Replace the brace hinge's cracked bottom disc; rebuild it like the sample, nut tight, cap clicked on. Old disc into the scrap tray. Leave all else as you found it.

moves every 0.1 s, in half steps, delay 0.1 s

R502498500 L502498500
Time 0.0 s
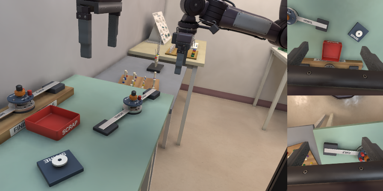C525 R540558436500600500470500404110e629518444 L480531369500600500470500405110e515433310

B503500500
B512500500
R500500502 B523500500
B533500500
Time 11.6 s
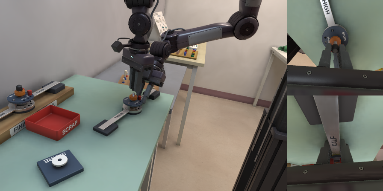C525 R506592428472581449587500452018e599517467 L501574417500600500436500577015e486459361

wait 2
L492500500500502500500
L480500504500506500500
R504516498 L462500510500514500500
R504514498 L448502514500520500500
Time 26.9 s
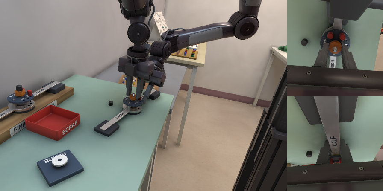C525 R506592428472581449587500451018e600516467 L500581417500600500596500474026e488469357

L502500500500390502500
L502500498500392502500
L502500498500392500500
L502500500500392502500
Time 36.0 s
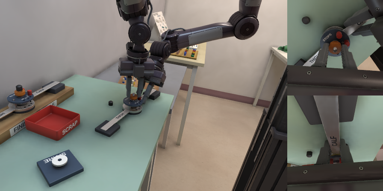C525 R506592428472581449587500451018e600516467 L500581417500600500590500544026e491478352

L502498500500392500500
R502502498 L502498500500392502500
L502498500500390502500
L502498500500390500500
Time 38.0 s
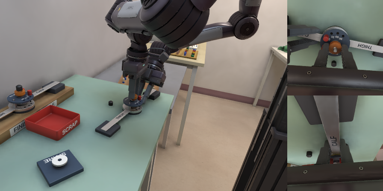C525 R506592428472581449587500451018e600516467 L500581417500600500486500401026e517507345

L502498498500462500500
L502498498500486500500
hold
hold
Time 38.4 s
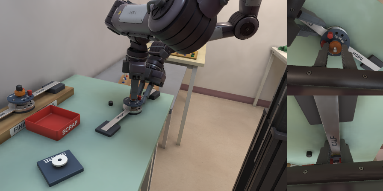C525 R506592428472581449587500451018e600516467 L500581417500600500511500401026e519508345

L502498500500502500510
hold
hold
hold
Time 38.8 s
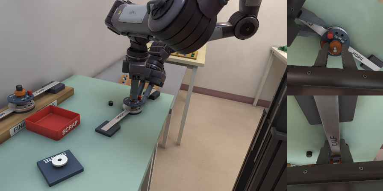C525 R506592428472581449587500451018e600516467 L500581417500600500510500400036e519508345

hold
hold
L502500498500504500500
L502500498500526500500
L500498498500554500500
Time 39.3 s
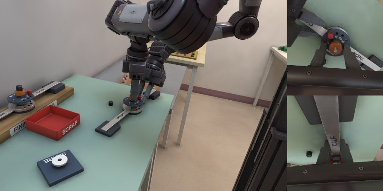C525 R506592428472581449587500451018e600516467 L500581417500600500506500400036e518507345

L500498498500582500500e468480496
L502500498500600500500
L502500498500606500500
L502498498500608500500
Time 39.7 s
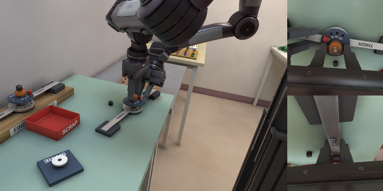C525 R506592428472581449587500451018e600516467 L500581417500600499444499417036e511503345

L500498498500608500500
L500500498500610500500
L502500498500608500500
L502498498500608500500
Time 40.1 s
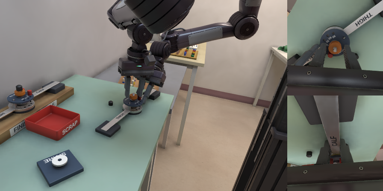C525 R506592428472581449587500451018e600516467 L500581417499600500400499495036e506498344

L500498500500608500500
L500498500500610500500
L502498498500610500500e472468508
L502498498500608500500
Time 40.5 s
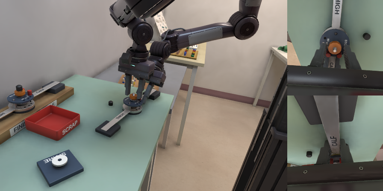C525 R506592428472581449587500451018e600517467 L500581417499600500422499563036e500492346

L500500498500608500500
L502500500500608498500
L502498500500608498500
L502498498500608500500
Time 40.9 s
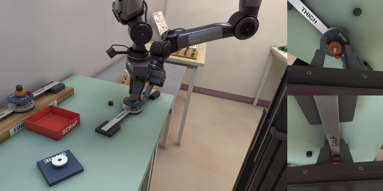C525 R506592428472581449587500451018e600517467 L500581417500600500493500600036e496486348

L502498498500608500500
L502498498500610500500
L502498500500610500500
L502500498500608500500
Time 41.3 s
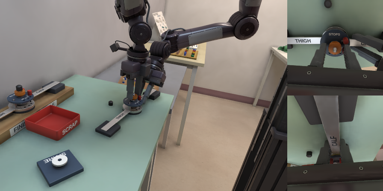C525 R506592428472581449587500451018e600517467 L500581417500600500569500572036e492479351

L500500498500608500500e484460522
L500498500500608500500
L500498500500608500500
L502498498500608498500
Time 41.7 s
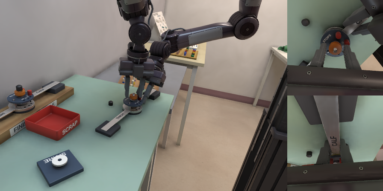C525 R506592428472581449587500451018e600516467 L500581417500600500599500488036e489471356

L502498498500608498500
L502500498500610500500
L500500498500610500500
L500498498500606500500
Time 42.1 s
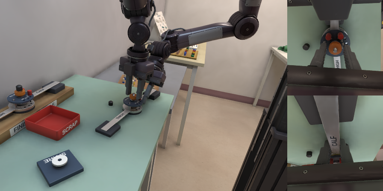C525 R506592428472581449587500451018e600516467 L500581417500600499558500419036e488463362

L502498498500590500500
L502498498500568500500
L502498498500538500500
hold
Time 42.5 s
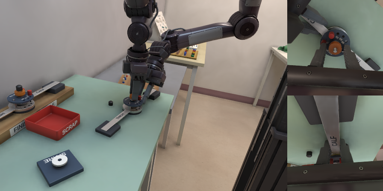C525 R506592428472581449587500451018e600516467 L500581417499600500512500401036e488458367

hold
hold
L500500498500500500464
hold
hold
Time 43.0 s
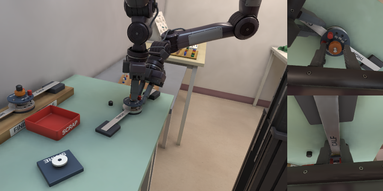C525 R506592428472581449587500451018e600516467 L500581417500600499510499400033e488458367

hold
hold
hold
L502498500500488500500
